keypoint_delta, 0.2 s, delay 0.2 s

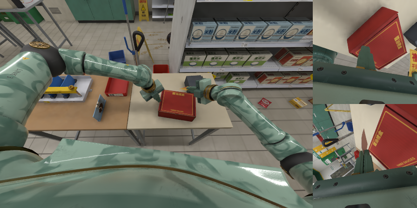R 179 446 359, -43 63 65, 24 77 -59, 0. L 13 505 327, 37 93 3, 82 -34 47, 0. Base. Camera 1449, 0 86 51, 100 0 0

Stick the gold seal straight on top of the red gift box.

R446508476549496525541490529 L498509513523488493530488484 B500500500
